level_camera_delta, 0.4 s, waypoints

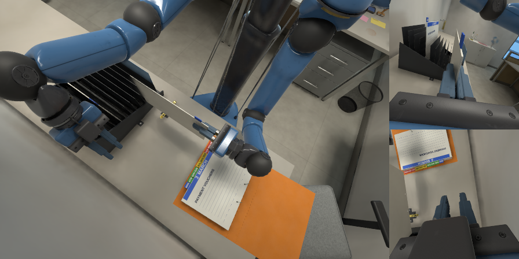R -162 446 119, 42 86 -27, -55 0 -84, 22. L 67 512 226, -82 5 57, 55 -17 82, 6. Base. Camera 760, 10 92 37, 99 -11 0

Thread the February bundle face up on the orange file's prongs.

L502513427493499498494 B500500500
